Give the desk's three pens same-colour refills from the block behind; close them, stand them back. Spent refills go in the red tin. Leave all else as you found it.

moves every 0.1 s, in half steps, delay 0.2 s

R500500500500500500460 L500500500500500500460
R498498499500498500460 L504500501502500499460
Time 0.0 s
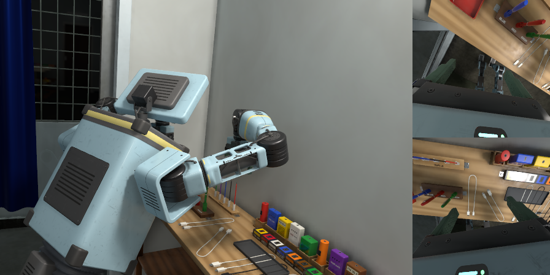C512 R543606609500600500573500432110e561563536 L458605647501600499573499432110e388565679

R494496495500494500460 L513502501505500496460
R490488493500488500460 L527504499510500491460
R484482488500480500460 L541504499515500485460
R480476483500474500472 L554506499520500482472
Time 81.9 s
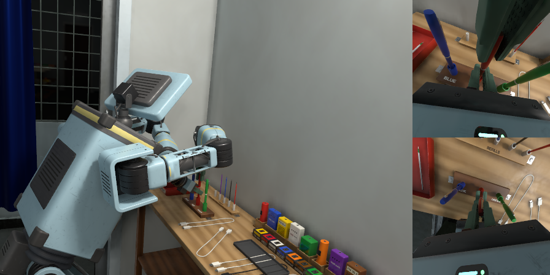C512 R505632647500600500585500447012e520579572 L507650648566557550561500420009e443575678

R500486500
hold
hold
hold
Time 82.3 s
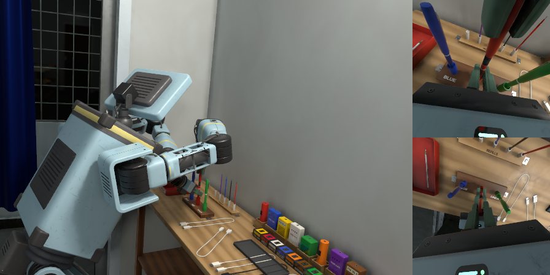C512 R505625647500600500585500447012e519576572 L507651648565557550561500420009e443575678

R500488500
R502474499 L498502501
R505454490500502500500
R512444476
R529460448500504500500e525472451
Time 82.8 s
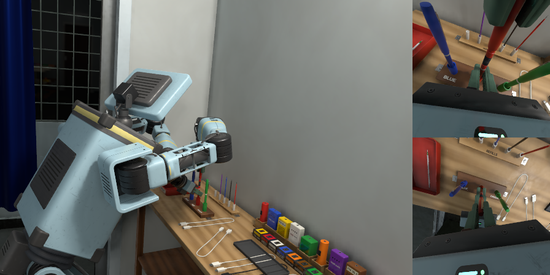C512 R505622647500600500585500447012e519574572 L507651648566557550561500420009e443575678

R544486421500508500500
R551498410500508500500
R551502408498508501500
R551500408498508501500
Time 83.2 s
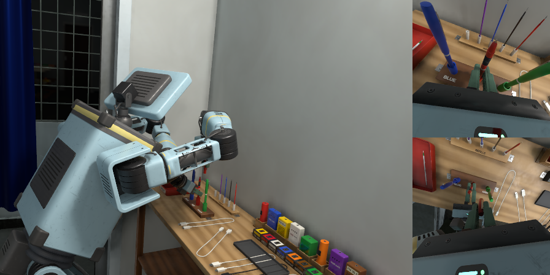C512 R511614636500600501583500444012e524569561 L507651648566557549560500420009e443575678

R551500408498508501500
R551500408498508501500e520502405
R551500410500508500500
R551502410500508500500
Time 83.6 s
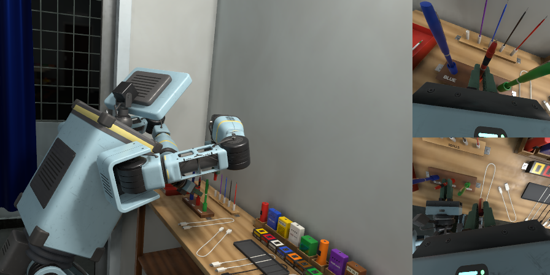C512 R521614618500600500579500439012e532571541 L507651648566557550561500420009e443575678

R551508410498508501500
R550520415498508501500
R550536419500508500500e496520422
R547552426500508500500
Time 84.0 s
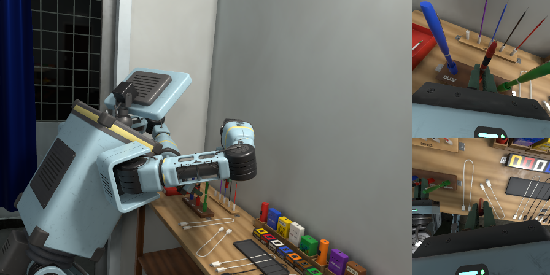C512 R534615596500600500575500434012e535574520 L507651648566557550561500420009e443575678

R545562433500510500500
R544570437500510500500
R543572440499508498500
R535578448499508498500
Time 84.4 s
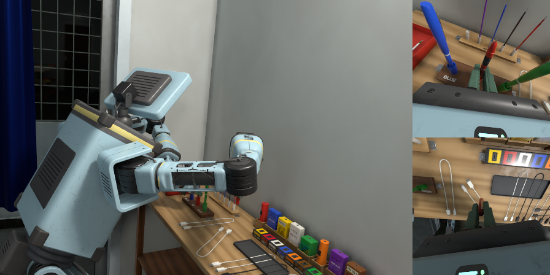C512 R544626579499600500570501429012e534580503 L507651648566557550561500420009e443575678

R526586461500506500500
R517588479e496526485
R506584492
R502562499
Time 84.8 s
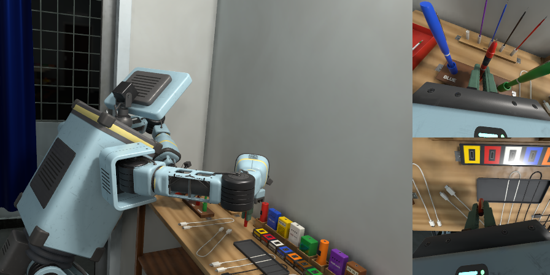C512 R552643568500600500566500425012e531588494 L507651648566557550561500420009e443575678

R500540500
R498524501
R498516501
hold
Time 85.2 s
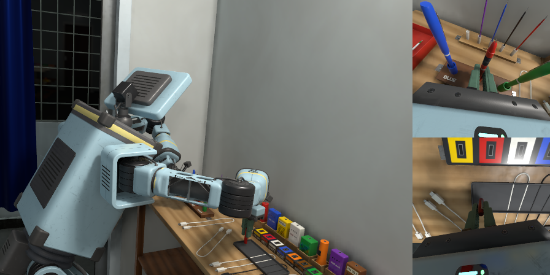C512 R553658566500600500566500425012e531592493 L507651648566557550561500420009e443575678

hold
R500502500500500500514
hold
hold
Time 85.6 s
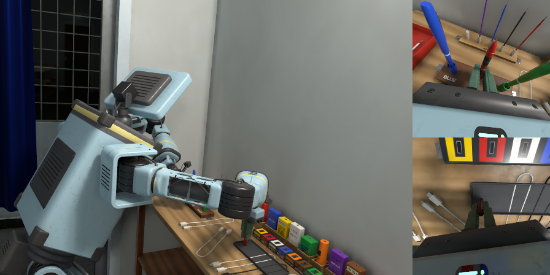C512 R553660566500600500566500425012e531593494 L507651648566557550561500420009e443575678

R501500502
R501498502500502500500
R500486500500508500500
R500470500500516500500
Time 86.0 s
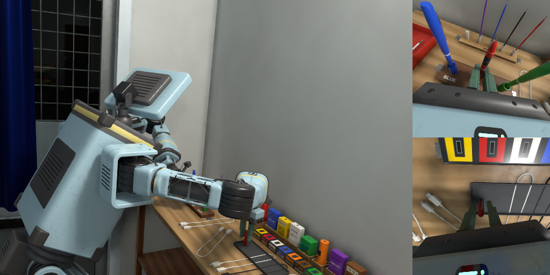C512 R553660566500600500566500425026e531593494 L507651648566557550561500420009e443575678

R500444500500530500500
R497422503500546500500
R492412515500570500500e502464508
R482418526498590501500e506462519
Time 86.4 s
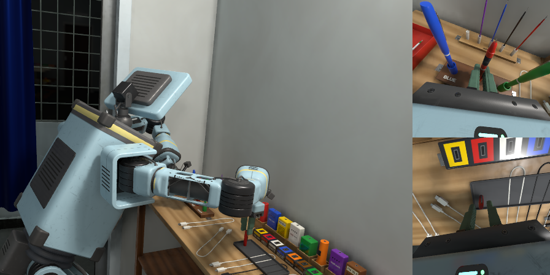C512 R553651566500600500552500414026e531591493 L507651648566557550561500420009e443575678

R476434534498598501500e508470529
R472452539501600502500e509478531
R470462542501600502500e506480536
R471464544500600500500e508480535
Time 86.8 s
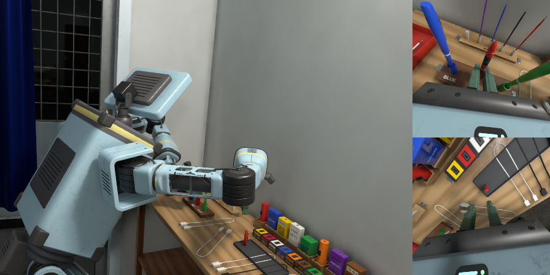C512 R549635572500600500487500401026e532584497 L507651648566557550561500420009e443575678

R471464544500600500500
R471466544500600500500e505476538
R468468547500600500494e500454542
R465470554500600500500e497450549
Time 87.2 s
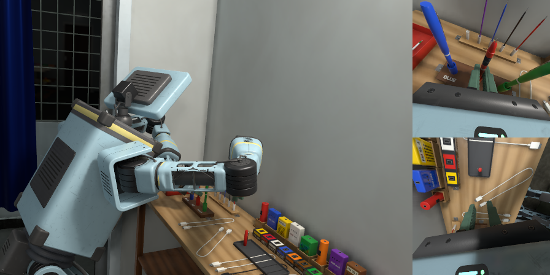C512 R542626582500600500422500437026e534579505 L507651648566557550561500420009e443575678

R462474563502598499500e498460557
R454486578502596501500e498472573
R448494588501592502500e494474589
R448502594500588500500
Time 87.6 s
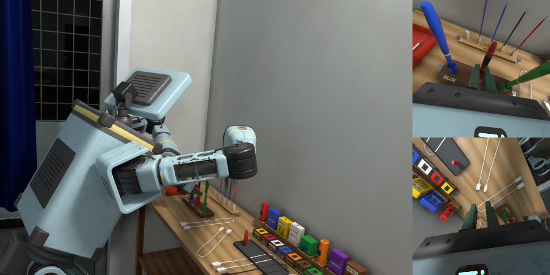C512 R534620595500600500400500506020e534570516 L507651648566557550561500420009e443575678

R448504594500584500500
R448504594500580500500
R447504592500580500500
R447506592502580499500e464484592
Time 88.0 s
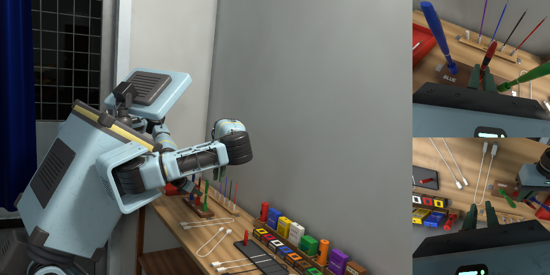C512 R523621615500600500425500566020e531565536 L507651648566557550561500420009e443575678

R450506594502580499500e458488591
R450504594500580500500e451492589
R452512585500584500500
R465534560502592499500
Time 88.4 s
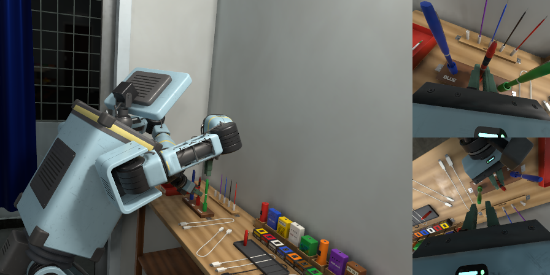C512 R512622636500600499476501597020e524563558 L507651648566557550561500420009e443575678

R482554532502596499500
R495564512502594499500e492512517
R499562502500584500500e493504510
R500546500501560502500e494500508
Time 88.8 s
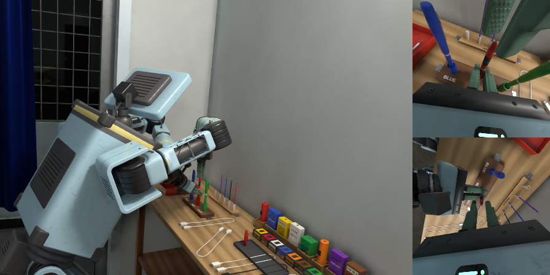C512 R505630647500600499544500590020e515564572 L507651648566557550561500420009e443575678

R500526500501536502500e499502502
R500510500500516500500e500502500
hold
R500500500
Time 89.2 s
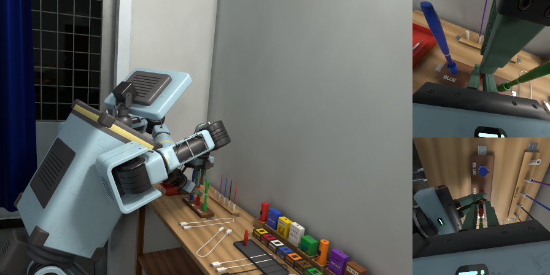C512 R505639647500600500576501565020e514565574 L507651648566557550561500420009e443575678

hold
R500500500500500500480
hold
hold
hold
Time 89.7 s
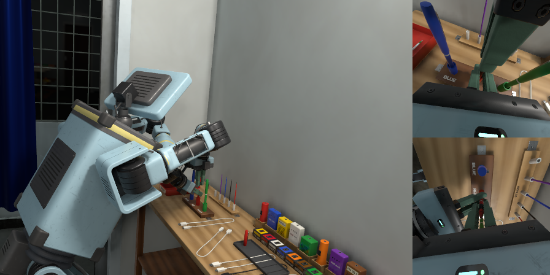C512 R505639647500600500576500565010e514565574 L507651648566557550561500420009e443575678

R500500500500486500500
R500500500500448500500
R500500500500412500500
R500500500500398500500
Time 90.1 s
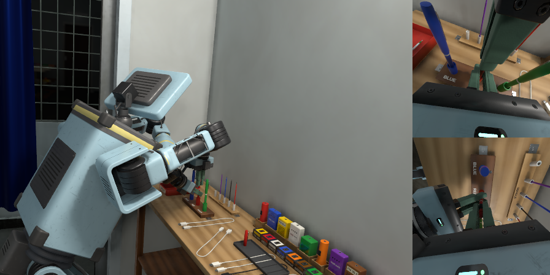C512 R505639647500600500569500572009e514565574 L507651648566557550561500420009e443575678

R500500500500396500500
R500500500500396500500
R500500500500398500500
R500500500500398500500
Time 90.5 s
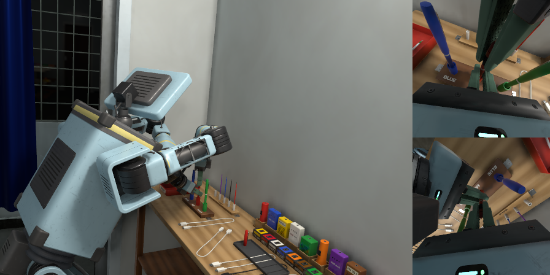C512 R505639647500600500500500600009e516569573 L507651648566557550561500420009e443575678

R500500500500396500500
R500500500500396500500
R500500500500396500500e503506497
R500498500500396500500
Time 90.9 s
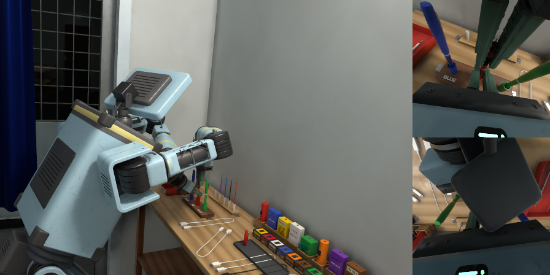C512 R505639647500600500437500577009e518573572 L507651648566557550560500420009e443575678

R500498500499396498500
R500500500499396498500
R500498500500396500500
R500498500500396500500
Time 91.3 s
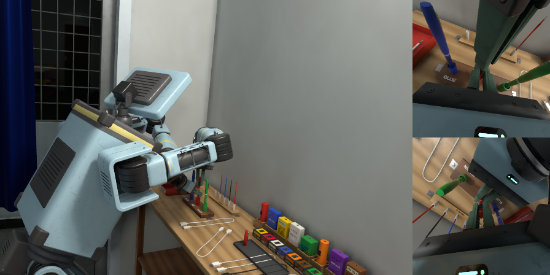C512 R505639647500600500400500509009e519575572 L507651648566557550561500420009e443575678

R500498500499398498500
R500498500499398498500
R500498500500396500500
R500498500500396500500
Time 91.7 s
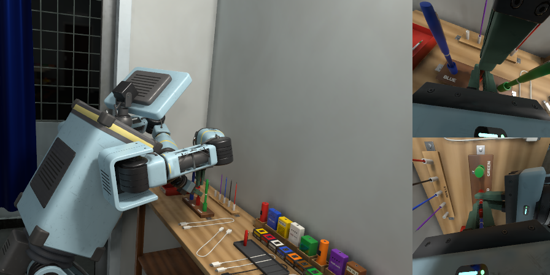C512 R505639647500600501430501429009e520578572 L507651648566557550561500420009e443575678

R500498500499396498500e500502500
R500498500499396498500
R500498500499396498500
R500498500500396500500
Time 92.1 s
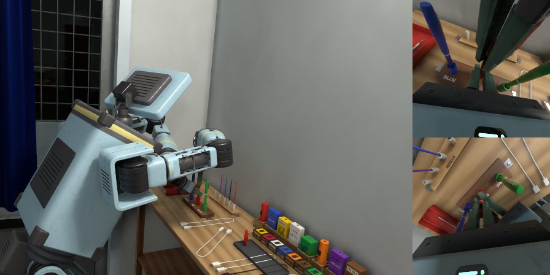C512 R505639647500600500501500400009e520580572 L507651648566557550561500420009e443575678

R500498500500396500500
R500498500499396498500
R500498500499396498500
R500498500500396500500
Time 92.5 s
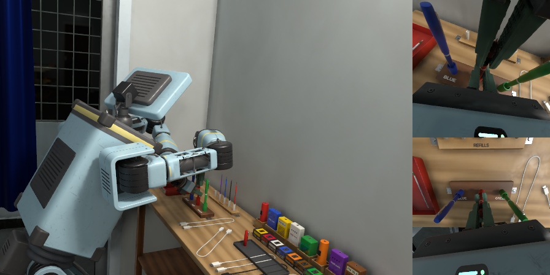C512 R505639647500600500572500431009e520582572 L507651648566557550561500420009e443575678

R500498500500410500500e500498500
R500498500500450500500
R501498502500484500510
R501498502500498500509
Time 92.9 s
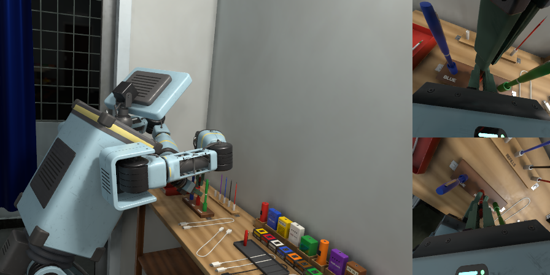C512 R505639647500600500600500493009e521583572 L507651648566557550561500420009e443575678

hold
hold
hold
hold
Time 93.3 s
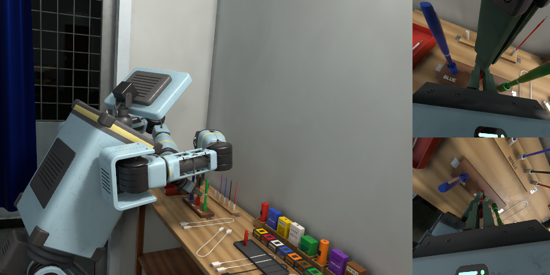C512 R505639647499600500600501495013e520583572 L507651648565557550561500420009e443575678

R498502499
hold
hold
R500500500500544500500
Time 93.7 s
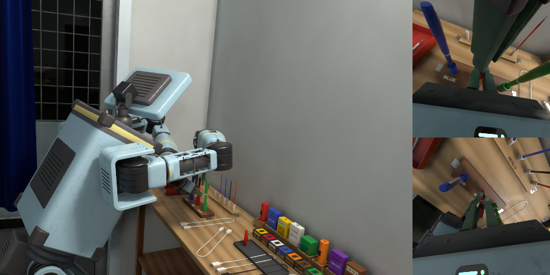C512 R505639647500600500600500495018e520583572 L507651648566557550561500420009e443575678

R501500502500590500500
R501500502500606500500
R500500500500606500500
R500500500500606500500
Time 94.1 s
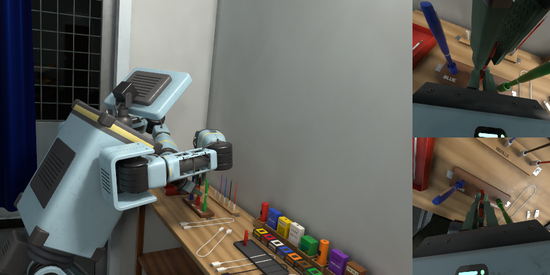C512 R505639647500600500589500454018e520582572 L507651648566557550561500420009e443575678

R500500500501606502500e499490502
R498500501501608502500
R500500500500608500500
R500500500500606500500
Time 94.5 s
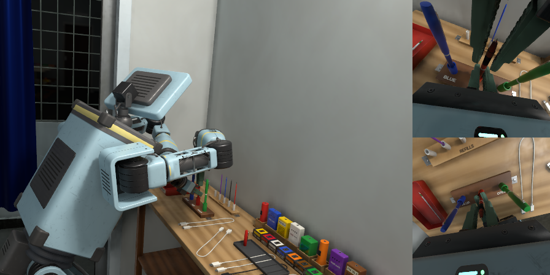C512 R505639647500600500528500404018e520581572 L507651648566557550561500420009e443575678

R500500500500606500500e498484499
R500500500501606502500
R500500500501606502500
R500500500500608500500
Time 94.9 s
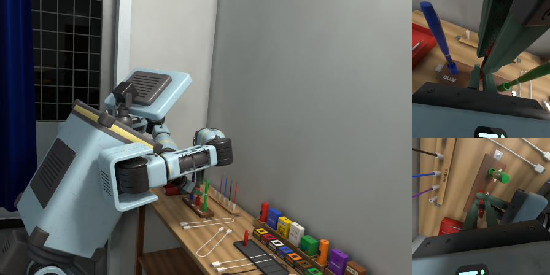C512 R505639647500600500449500414018e520579572 L507651648566557550561500420009e443575678

R501500502500608500500
R499500502500606500500
R500500500500606500500
R500500500500606500500e496484499
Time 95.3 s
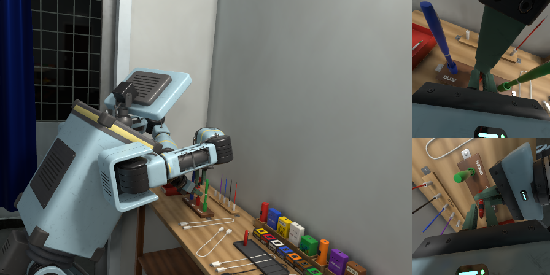C512 R505639647500600500403500478018e519577572 L507651648566557550561500420009e443575678

R500500500501606502500
R498500501501608502500
R500500500498608501500
R500500500500606500500e491478505
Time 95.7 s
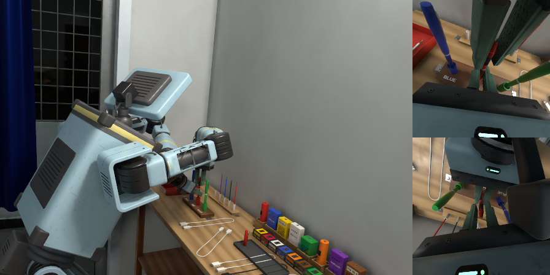C512 R505639647500600500417500555018e519574572 L507651648566557550561500420009e443575678

R500500500500606500500
R500500500500606500500
R500500500500606500500
R500500500500606500500
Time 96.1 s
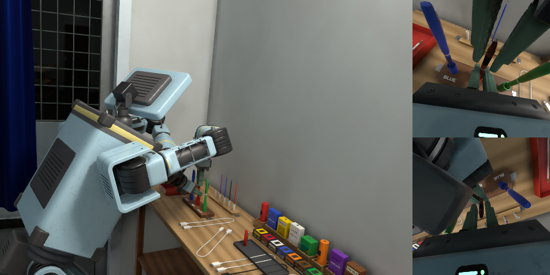C512 R505639647500600500482500598018e517570573 L507651648566557550561500420009e443575678

R500500500501608502500
R500500500500608500500
R500500500500598500500
R498500501500560500500
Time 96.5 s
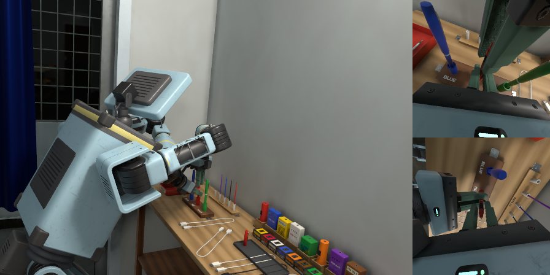C512 R505639647500600500560500580018e516567573 L507651648566557550561500420009e443575678

R500500500500522500500
hold
hold
R500500500500500500482
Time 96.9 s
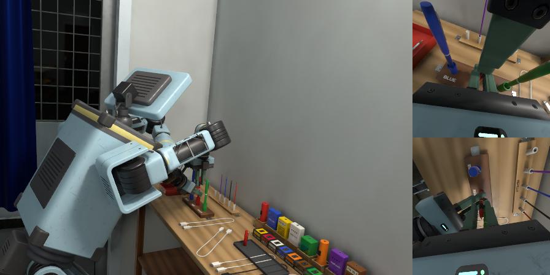C512 R505639647500600500585500553018e514565573 L507651648566557550561500420009e443575678

hold
hold
hold
R501500502500492500500
R501500502500454500500
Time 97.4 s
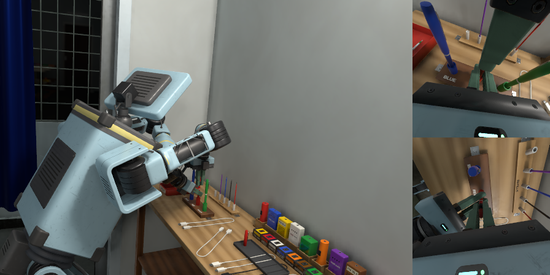C512 R505639647500600500585500553009e514565573 L507651648566557550561500420009e443575678

R500500500500414500500
R500500500500398500500
R498500501500394500500e506512498
R498500501500392500500
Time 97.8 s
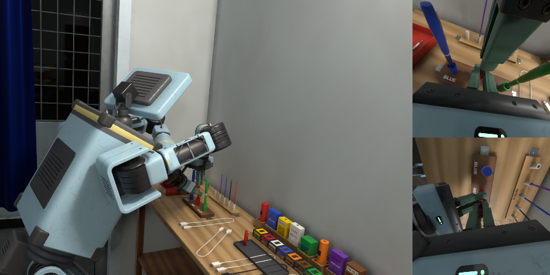C512 R505639647500600500563500578009e516567573 L507651648566557550561500420009e443575678

R498500501500392500500
R498500501500394500500
R498500501500394500500
R498500501500394500500
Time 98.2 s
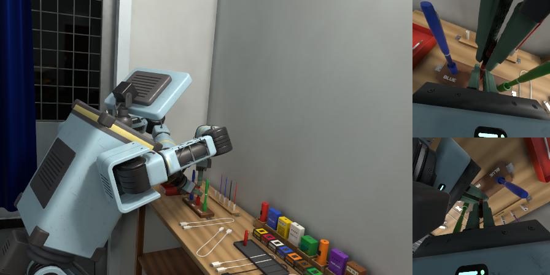C512 R505639647500600500486500599009e517570573 L507651648566557550561500420009e443575678

R500500500500392500500
R500500500500392500500
R499498498500394500500
R499498498499394498500e502504499
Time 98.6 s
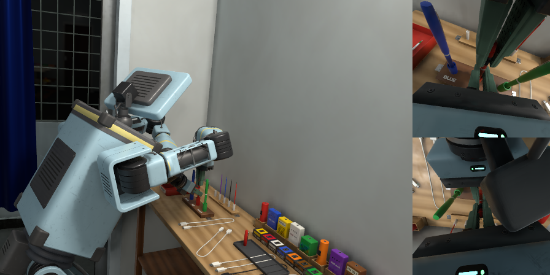C512 R505639647500600501419500558009e519574572 L507651648566557550560500420009e443575678

R500500500498394499500
R500500500498394499500
R500500500500392500500
R500498500500392500500
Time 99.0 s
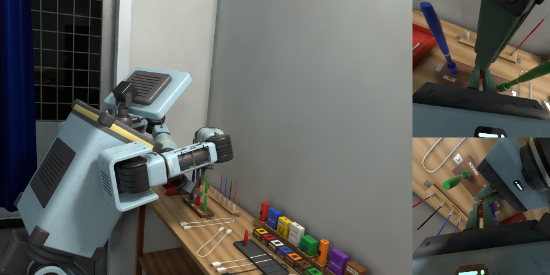C512 R505639647500600500402500481009e519576572 L507651648566557550560500420009e443575678

R500498500500394500500
R500498500500394500500
R500498500499394498500
R502498499499392498500e500500500
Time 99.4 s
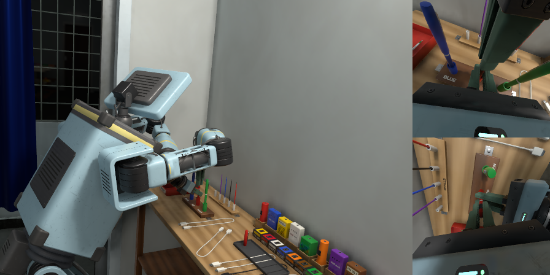C512 R505639647500600500446500416009e520579572 L507651648566557550561500420009e443575678

R500498500500392500500
R500498500500394500500
R500498500499394498500
R501498502499394498500
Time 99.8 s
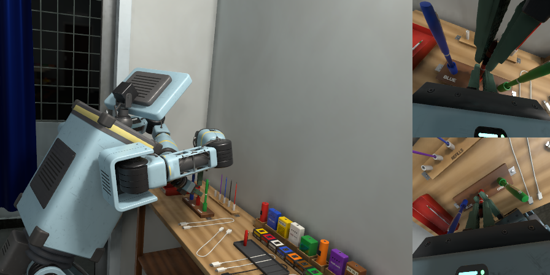C512 R505639647499600500524500403009e520580572 L507651648566557550561500420009e443575678

R501498502500392500500
R501498502500392500500
R500500500502400499500
R500500500502438499500
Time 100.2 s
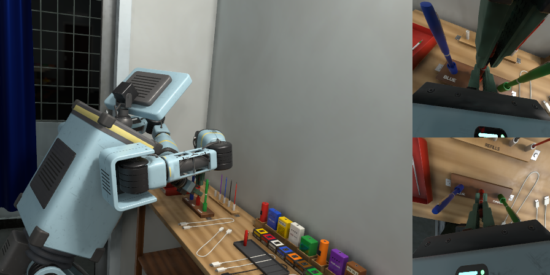C512 R505639647500600500587500451009e520583572 L507651648566557549561499420009e443575678

R500498500500478500510
R501498502500498500509
hold
R498502501
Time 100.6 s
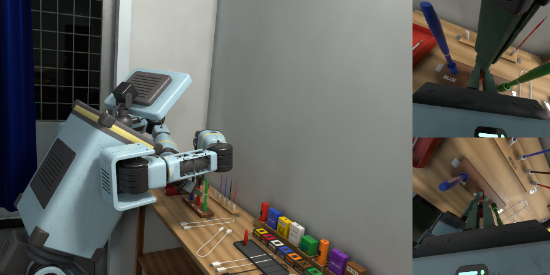C512 R505639647500600500600500497016e521584572 L507651648566557550561500420009e443575678

hold
hold
R500500500
hold
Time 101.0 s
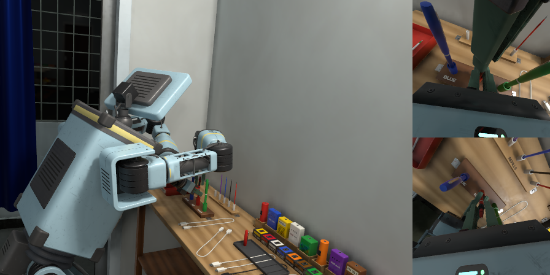C512 R505639647500600500600500496018e521584572 L507651648566557550561500420009e443575678

hold
R500500500500538500500e499490498
R500500500500576500500
R500500500500588500500
R500502500498590501500
R500500500500590500500
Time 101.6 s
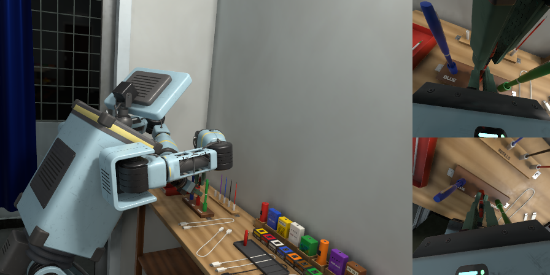C512 R505639647500600500592500461018e520582572 L507651648566557550561500420009e443575678

R500500500500590500500
R500500500501590502500
R499500502501590502500e498490501
R501500502500590500500
